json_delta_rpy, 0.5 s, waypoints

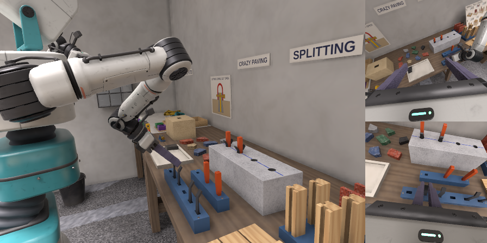R 459 -68 100, 67 -20 -71, -28 -96 0, 13. L 348 256 433, 69 -42 -59, -55 -83 -5, 128. Base. Camera 71 -738 399, 53 83 -19, 83 -55 -7

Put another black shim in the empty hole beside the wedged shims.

{"right": {"position": {"x": 0.3, "y": -0.1, "z": 36.1}, "grip": 0.07}}
